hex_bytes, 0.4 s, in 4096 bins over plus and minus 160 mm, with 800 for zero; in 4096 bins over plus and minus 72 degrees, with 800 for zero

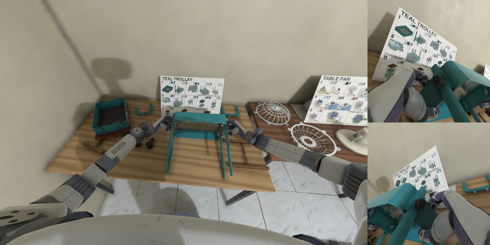R 222 573 449, -93 34 12, 8 -13 99, 53, tips 16 14 124, 24 82 125, 7 82 125, -10 42 56, -22 42 51. L -49 573 472, 94 33 -3, -8 13 -99, 53, tips 15 -14 124, 23 -81 125, 7 -82 125, -10 -41 58, -21 -40 52. Base. Head 5 49. Camera 678, 0 76 65, 100 0 0

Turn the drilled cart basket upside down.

8D48197BA8008008009BE8008008008008008008008008008008008008008008008D07EA7B08008008009A28008008008008008008008008008057F87EF7FA7F47F6800800800800800
